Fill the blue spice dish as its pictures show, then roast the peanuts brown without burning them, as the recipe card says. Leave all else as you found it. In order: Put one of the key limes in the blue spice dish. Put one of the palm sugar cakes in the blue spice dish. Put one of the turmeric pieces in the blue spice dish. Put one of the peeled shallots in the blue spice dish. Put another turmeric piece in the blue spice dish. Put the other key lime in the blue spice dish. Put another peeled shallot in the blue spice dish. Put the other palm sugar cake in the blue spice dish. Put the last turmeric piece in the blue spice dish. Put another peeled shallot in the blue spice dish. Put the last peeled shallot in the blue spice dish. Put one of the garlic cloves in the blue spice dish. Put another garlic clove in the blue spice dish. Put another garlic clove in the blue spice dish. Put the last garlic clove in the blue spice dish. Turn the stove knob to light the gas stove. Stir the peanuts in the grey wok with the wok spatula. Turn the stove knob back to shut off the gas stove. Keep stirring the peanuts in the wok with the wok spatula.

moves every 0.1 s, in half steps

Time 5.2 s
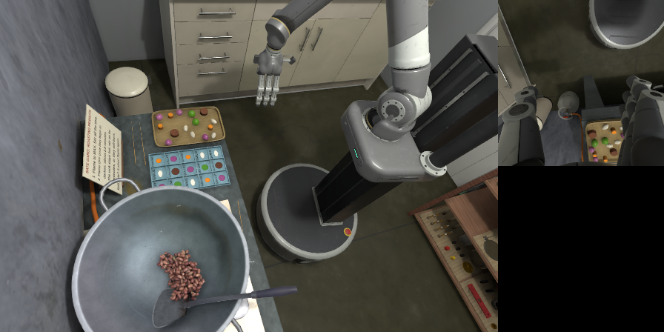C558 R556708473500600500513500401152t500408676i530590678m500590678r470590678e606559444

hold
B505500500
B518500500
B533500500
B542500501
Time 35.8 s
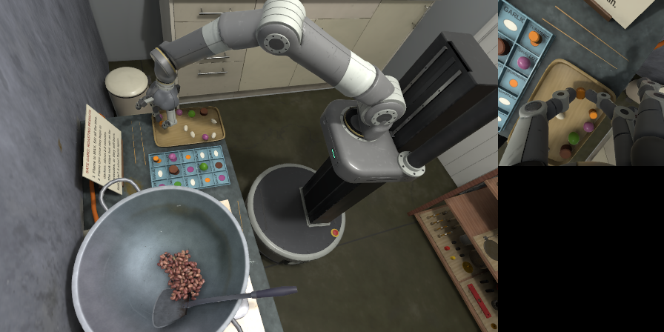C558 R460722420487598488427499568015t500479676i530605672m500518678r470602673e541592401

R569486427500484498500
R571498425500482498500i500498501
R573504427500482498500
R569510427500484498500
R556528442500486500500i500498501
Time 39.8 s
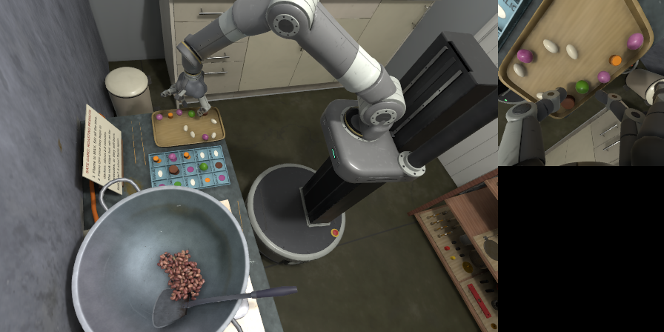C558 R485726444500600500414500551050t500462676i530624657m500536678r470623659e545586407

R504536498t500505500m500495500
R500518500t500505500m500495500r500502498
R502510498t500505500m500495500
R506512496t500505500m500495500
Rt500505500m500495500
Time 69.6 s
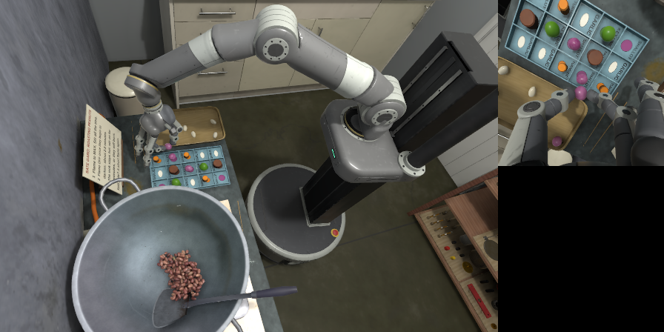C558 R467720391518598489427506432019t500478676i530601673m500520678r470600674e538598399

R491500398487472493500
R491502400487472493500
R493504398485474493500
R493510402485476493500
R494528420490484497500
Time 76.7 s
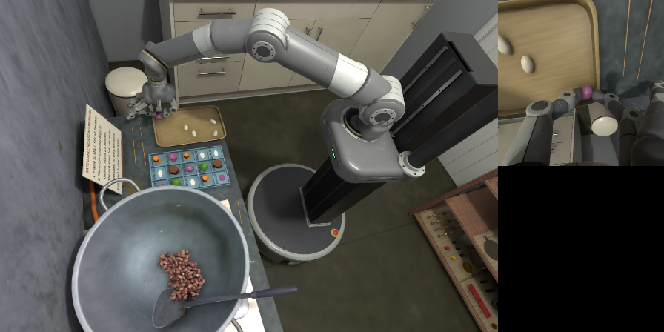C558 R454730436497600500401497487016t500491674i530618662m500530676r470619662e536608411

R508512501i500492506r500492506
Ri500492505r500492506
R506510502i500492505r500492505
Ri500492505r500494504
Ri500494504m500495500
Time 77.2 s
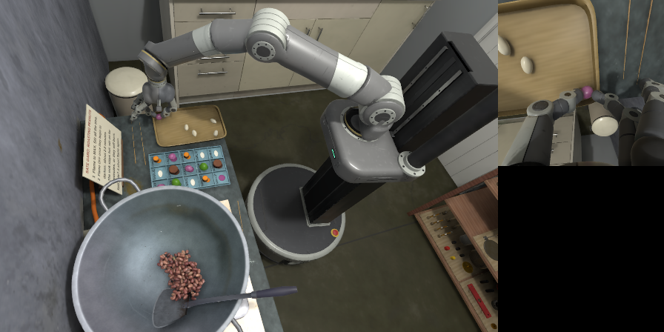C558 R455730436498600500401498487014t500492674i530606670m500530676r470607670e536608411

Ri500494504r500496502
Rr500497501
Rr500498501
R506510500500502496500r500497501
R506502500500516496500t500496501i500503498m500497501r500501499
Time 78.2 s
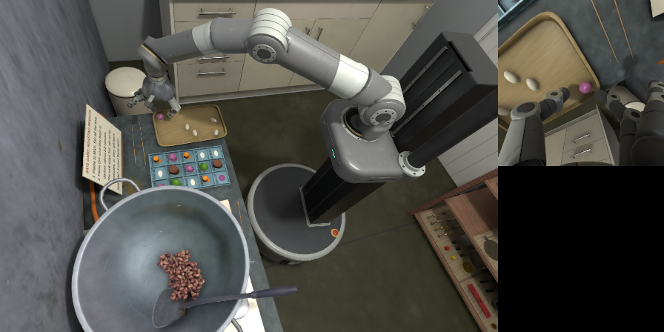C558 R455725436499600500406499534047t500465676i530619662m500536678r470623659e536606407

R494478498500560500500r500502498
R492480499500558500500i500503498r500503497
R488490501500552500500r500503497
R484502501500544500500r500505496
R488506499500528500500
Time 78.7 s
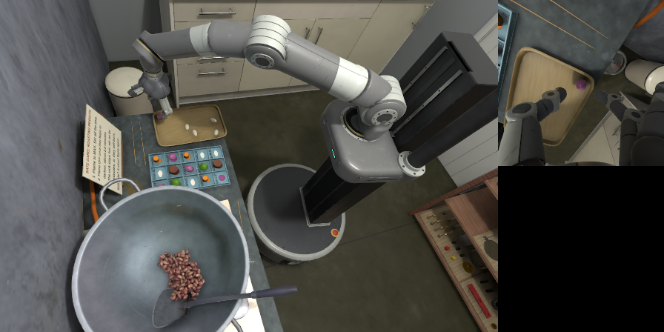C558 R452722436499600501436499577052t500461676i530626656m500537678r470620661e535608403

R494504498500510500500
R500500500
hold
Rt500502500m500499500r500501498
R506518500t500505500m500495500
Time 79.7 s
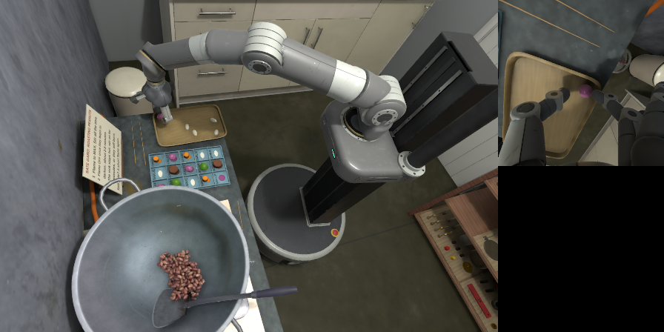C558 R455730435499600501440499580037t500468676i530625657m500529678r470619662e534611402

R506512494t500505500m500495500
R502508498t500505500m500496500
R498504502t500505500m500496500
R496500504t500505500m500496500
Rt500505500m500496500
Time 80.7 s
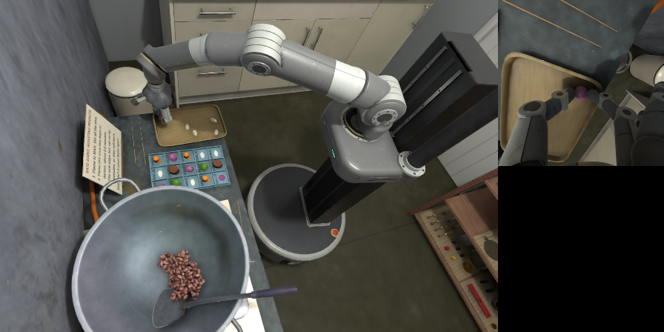C558 R455732434499600501439499580020t500478676i530624658m500521678r470621661e534612402

Rt500505499i500491507m500492498r500493505
R500498500i500492506m500493498r500492506
R500494500i500492506r500492506
R504472496t500505498i500492505r500492505
R511444489i500492505
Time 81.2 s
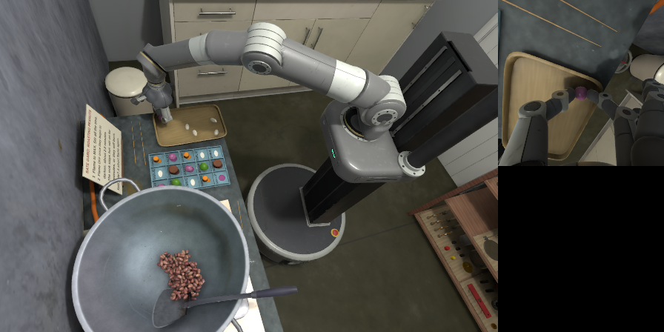C558 R455730434500600501440499580019t500478676i530610668m500520678r470610669e534610402

R530440470500512500500
R556460448500530500500i500494504r500495503
R571482433500540498500
R577494428500542498500r500495503e531444428
R577500428500542498500
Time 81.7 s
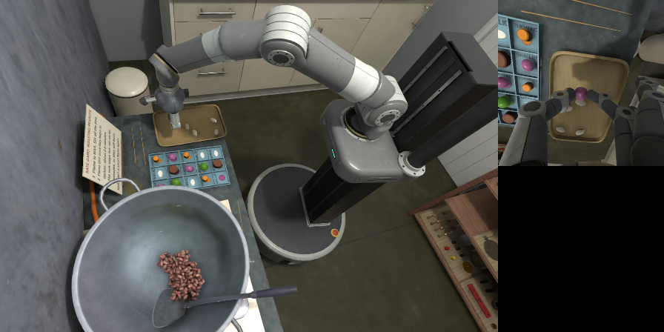C558 R470720420499600501463499593018t500478676i530602673m500520678r470602673e542590387

R575500430500542498500i500500499
R575500430500540498500
R577500428500540498500
R577500428500542498500i500499501r500499500
R575500430500542498500
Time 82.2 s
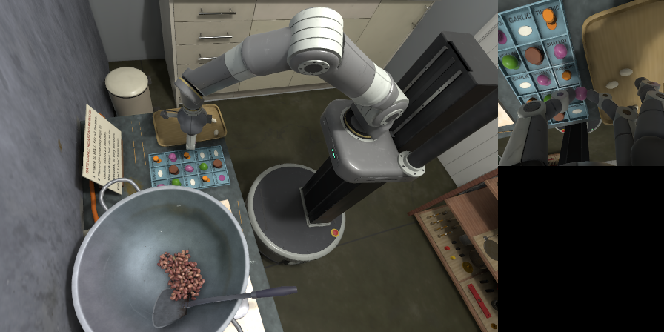C558 R492720400500600501503499600018t500478676i530602673m500520678r470601674e553579370

R575500430500542500500
R575500430500540500500
R577502428500540498500
R575506428500540498500
R564520439500532498500
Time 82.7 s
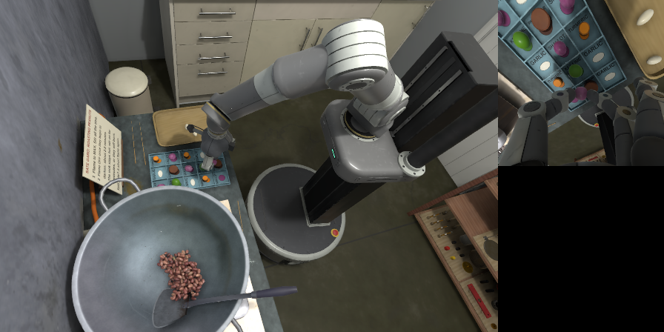C558 R513721380500600501542500591018t500478676i530600674m500520678r470600674e566572354

R551540454500520498500
R530548474
R511542489500502500500
R502526498
R500510502
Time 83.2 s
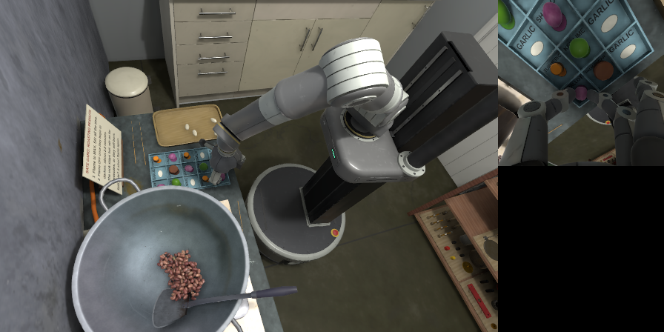C558 R520731374500600501551499586018t500478676i530600674m500520678r470600674e565577350

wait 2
R500498500m500494498
Rt500502499m500497499
R500498500t500499500m500501500
Rt500498500m500502500
Rt500497500m500503500
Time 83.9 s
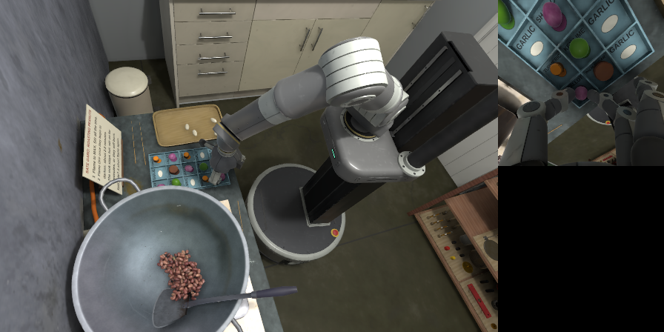C558 R520731374500600501551499586021t500477676i530600674m500521678r470600674e565577350

Rt500497500m500503500
Rt500497500i500509495m500502500r500509495
R500498500t500495500i500515490m500504500r500515491
R500490500t500495500i500518487m500504500r500516490
R498480502i500514490r500515489
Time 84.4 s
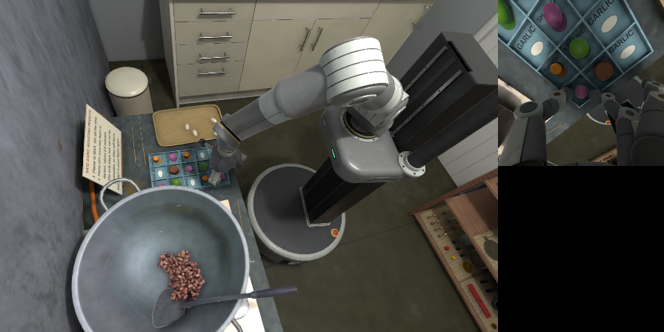C558 R520730374500600501551499586031t500472676i530613666m500526678r470613666e566576350

R495460508500504500500i500510492r500510492
R488448523500510500500i500506495r500507494
R469462548500522500500
R453484572500530498500i500505496
R448500582500532498500r500501499
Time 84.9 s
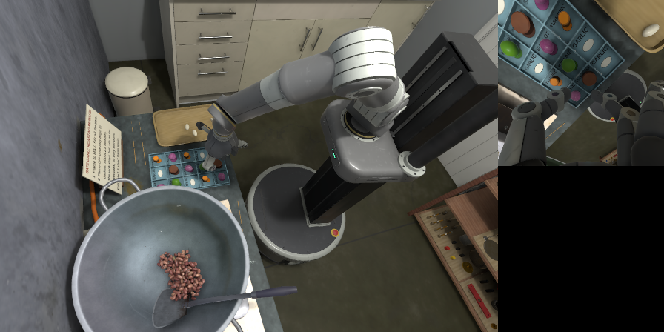C558 R514721384500600501563499578035t500470676i530621660m500528678r470624658e566574353

R448504584500534500500r500501499
R448504584500534500500i500501499
R448504584500532500500
R448506584500532502500
R450504580500532502500
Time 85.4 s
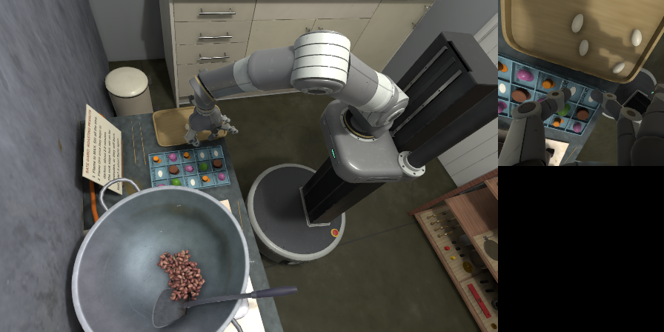C558 R499722407501600500584499553035t500470676i530625657m500528678r470624657e553584362

R455504571500528502500
R462504559500522502500
R473502542500514500500
R482500529
R493500515
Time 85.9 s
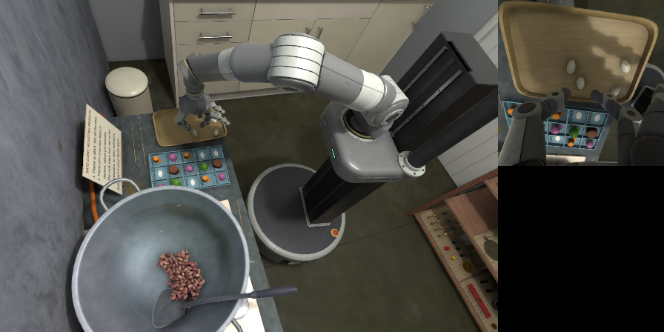C558 R490723422502600500593499538035t500470676i530625657m500528678r470624657e545592369

hold
hold
hold
R500504500t500501500m500499500
R502528500500492502500t500505500m500495500
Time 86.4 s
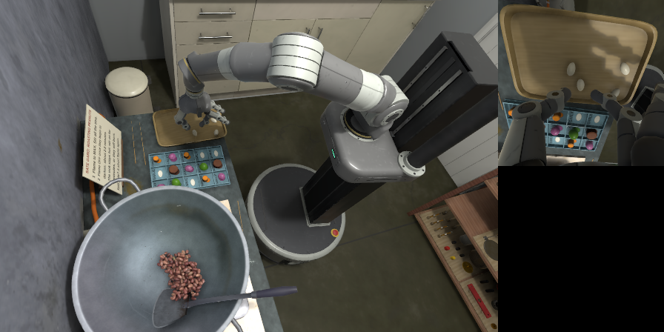C558 R490723422501600500593499538035t500470676i530625657m500528678r470624657e545592370

R502550500500486502500
R502546500t500505500m500495500
R502528500500498500500t500505500m500495500
R502514498t500505500m500495500
Rt500505500m500495500
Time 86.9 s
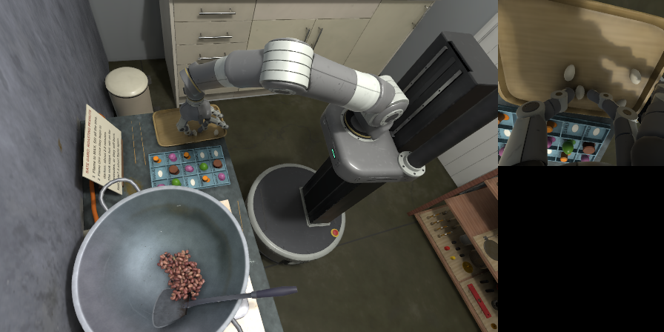C558 R490733422501600500590500544020t500477676i530625657m500521678r470624657e542597371

Rt500505500m500495500
Rt500505500m500495500
Rt500505500m500495500
Rt500501500m500499500
Rt500502499i500497502m500495498r500497503
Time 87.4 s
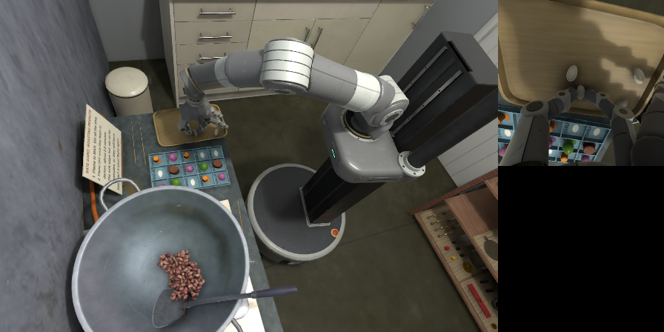C558 R490732422500600500590500544012t500481676i530625657m500516679r470624657e542597371

Ri500495505r500494505
Rt500504499i500493506m500494498r500493506
Ri500492506r500492506
Ri500494504r500492506
R500500500i500495503
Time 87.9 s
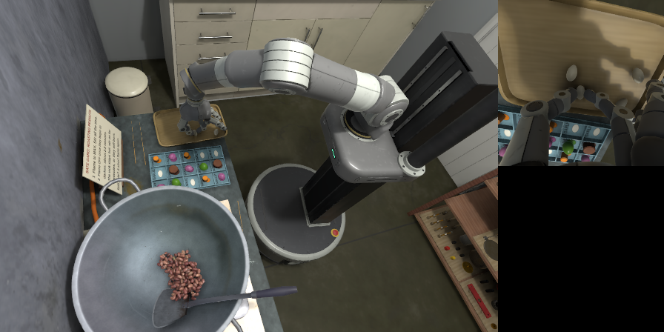C558 R490733422500600500590500544010t500482676i530615665m500515678r470615665e542597371

R500498500i500496503r500496503
hold
R500496500
R500494500
R498482498502498500500
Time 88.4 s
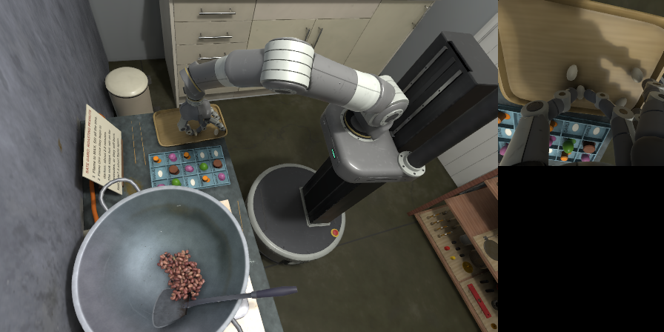C558 R490732422500600500590500544010t500482676i530611668m500515678r470611667e542596371

R493454490502496500500
R484440469500490498500
R468454440502480498500
R452476415504472498500
R447492404504468496500
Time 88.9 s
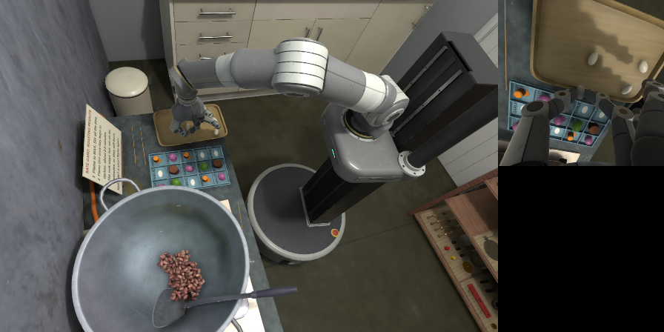C558 R483721410501600502583498556010t500482676i530611668m500515678r470611667e547592364

R447498404504468496500
R447502408502468498500
R447502406502468498500
R447504406502470498500
R451514411502472498500
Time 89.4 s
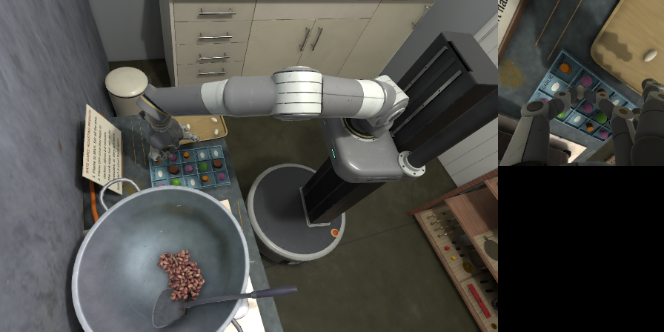C558 R468721383504600506562493579010t500482676i530611668m500515678r470611667e547601355

R461536431502476498500
R473550454500482498500
R488548479
R498536496
R500516502
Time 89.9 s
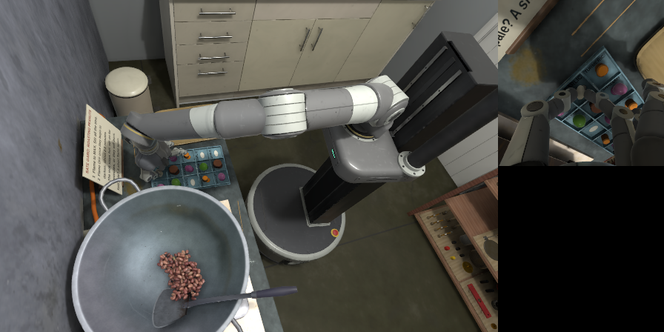C558 R462732372505600508550491586010t500482676i530611668m500515678r470611667e543613353

R500504502
hold
hold
R500498502t500502499m500497499
Rt500501500m500499500
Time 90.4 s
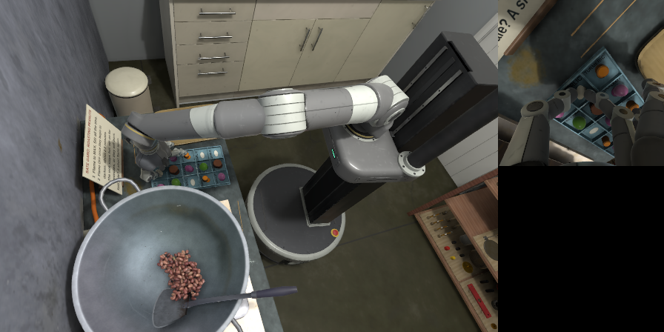C558 R462732372505600507551492586011t500482676i530611668m500516678r470611667e543613354

R500498500t500499500m500501500
Rt500497500m500503500
Rt500496500m500504500
Rt500496500i500502498m500504500r500502498
Ri500508494r500508494
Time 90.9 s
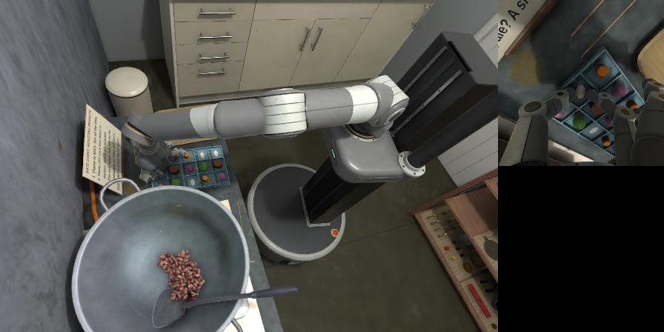C558 R462732372505600507551491586019t500478676i530611667m500520679r470612667e543613353

R500498500t500496500i500511492m500504500r500510492
R500490500t500492500i500510493m500508500r500510493
R500476504i500506495r500507495
R503454510500506502500t500492499i500503497
R510444525500516502500t500497499i500502498r500501499
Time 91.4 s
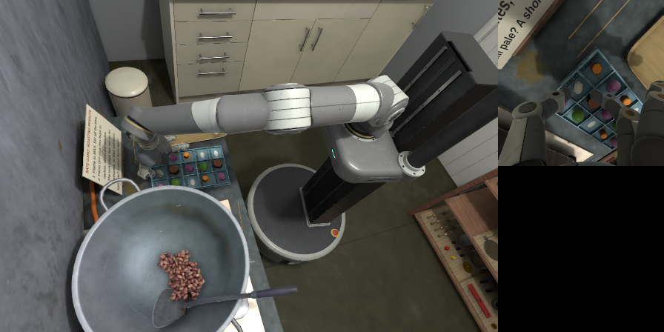C558 R463725374504600507554492584035t500469676i530621660m500528679r470623658e545609353

R522460557498530502500i500505496r500501499e510462505
R530482584498542502500t500501500
R533496596498546504500i500503497r500503497
R533502598498546504500
R535506598498546502500
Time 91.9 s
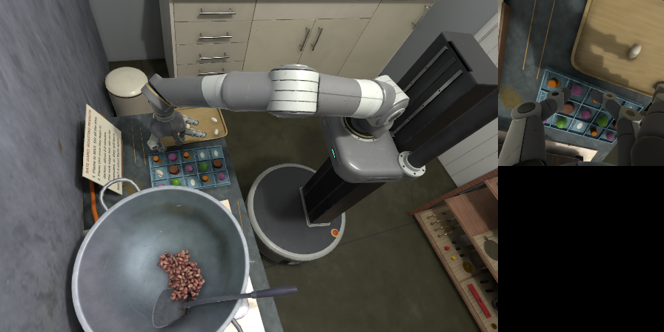C558 R471721398502600504583496556035t500470676i530625657m500528679r470623659e546600358

R533506596498546502500
R533504596498546502500
R533504592498544502500
R530504584498538502500
R525504568498530502500
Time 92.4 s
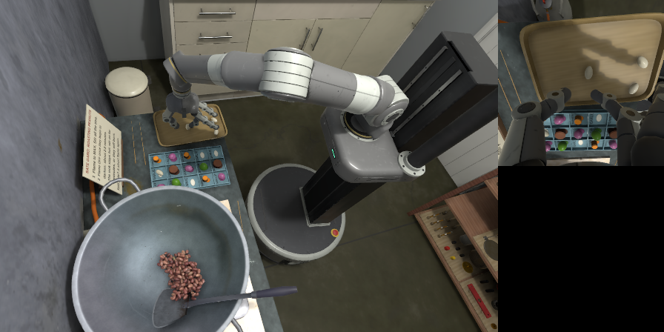C558 R480723423501600501598499518035t500470676i530625657m500528679r470622659e542599368

R518502549498518500500
R512500531500508500500
R505500516
hold
hold
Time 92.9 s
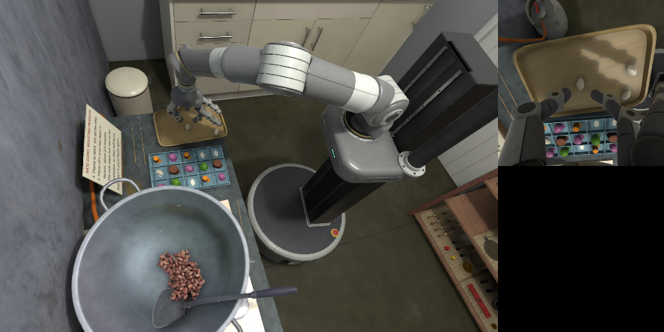C558 R482723428501600500599499512035t500470676i530625657m500528679r470622659e541599372

R500528504500498500500t500501500m500497499r500502498
R502552506500496500500t500505500m500494499
R502548506
R500528502m500495500r500503497
R500512500t500504500m500496500
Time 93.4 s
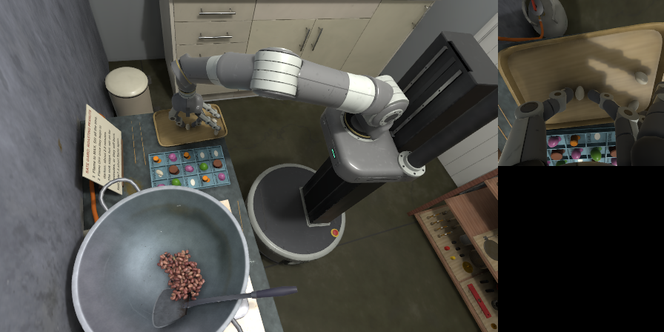C558 R482732429501600500599499514024t500474676i530625657m500522678r470621660e538604374

R500506500t500504500m500496500
Rt500504500m500496500
Rt500504500m500496500
Rt500504500m500496500
Rt500504500m500496500
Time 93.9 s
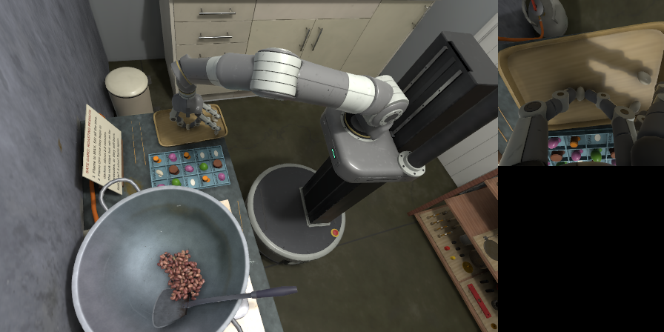C558 R482733429500600500599500514013t500480676i530625657m500516678r470621661e538605374

Rt500504500m500496500
Rt500504500m500501500
Rt500502499i500498502m500496498r500503497
Ri500493506r500500499
Rt500502499i500493506m500493498r500499501
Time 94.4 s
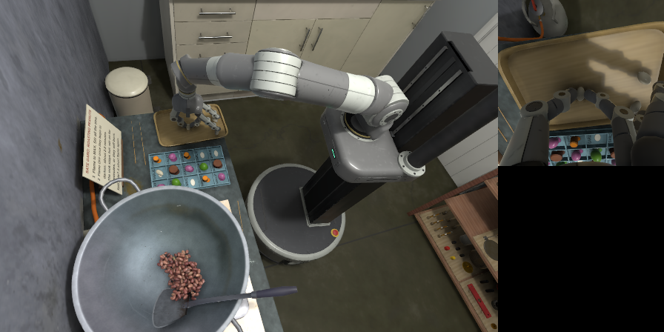C558 R482733429501600500599499514010t500481676i530621660m500515678r470618663e538605374

R500498500i500493506m500495499r500499501
Ri500494505
Rr500499500
Ri500498501r500499501
hold
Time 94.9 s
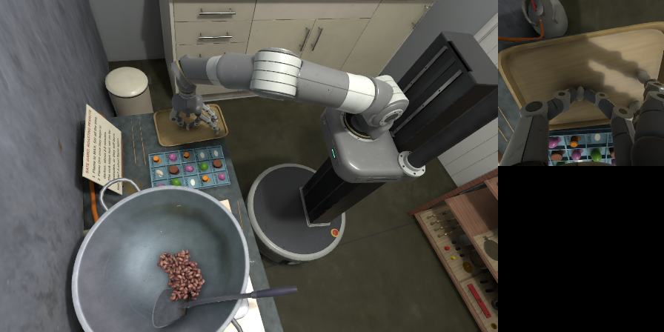C558 R482732429501600500599499514010t500481676i530614666m500514678r470617663e538605373

Rr500497502
Ri500497502r500499501
R500498500
hold
R500496500
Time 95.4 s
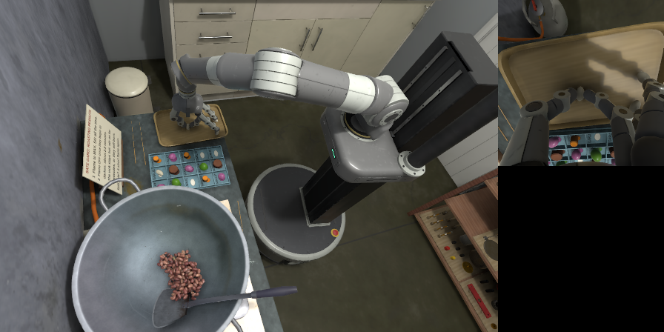C558 R482732429501600500599499514010t500481676i530611667m500514678r470616665e538604373

R500494500
R502484498500498500500
R504462494500490500500
R511446481502478498500
R525452454504462498500
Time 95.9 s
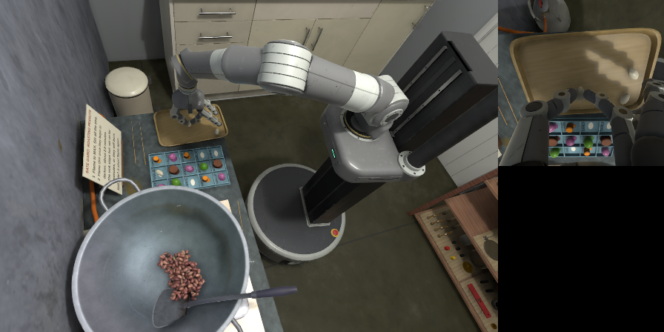C558 R484723426501600501597499526010t500481676i530611667m500514678r470616664e541598372

R537470429504448496500
R542486417504442496500
R544498417504440494500
R544508417504440494500
R539518423502444494500
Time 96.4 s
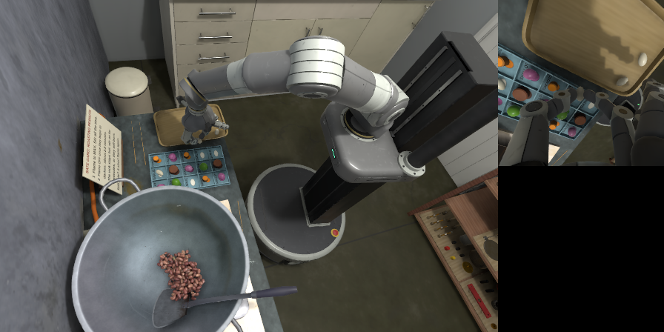C558 R496722404503600506567494574010t500481676i530611667m500514678r470616664e552585360

R528536444502454494500
R518548467502466496500
R509546485500484498500
R502532496
R500516500500500500500
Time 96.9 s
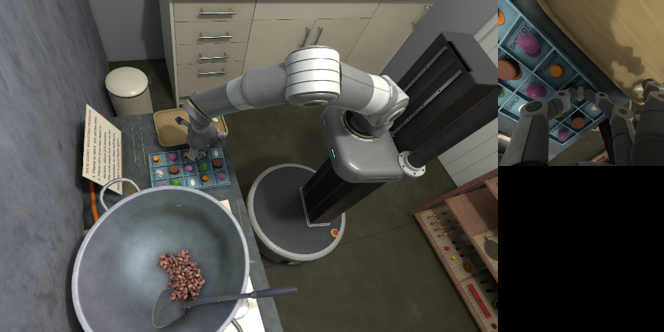C558 R499732397504600507550491586010t500481676i530611667m500514678r470616664e552589357

hold
hold
hold
R500498502t500502499m500497499
R500496502t500501500m500499500
Rt500499500m500501500
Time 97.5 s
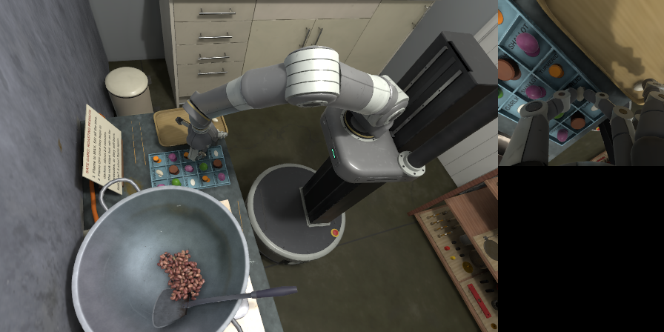C558 R499732397504600507550491586010t500481676i530611667m500515678r470616664e552589357

Rt500497500m500503500
Rt500496500m500504500
Ri500504497m500505500r500502498
Ri500508494r500505496
R500498500t500496500i500510492m500506500r500505495
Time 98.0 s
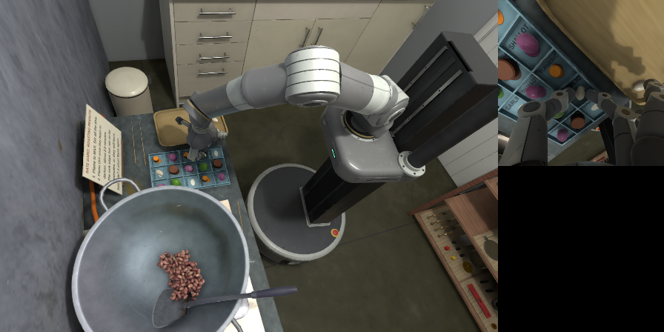C558 R499732397504600507550491586019t500477676i530614665m500520678r470616664e552589357

R500490500t500488500i500509493m500513500r500505496
R500478502t500488500i500506495r500505496
R503456508i500504497
R506446524498500500500r500505496
R512460557496500500500
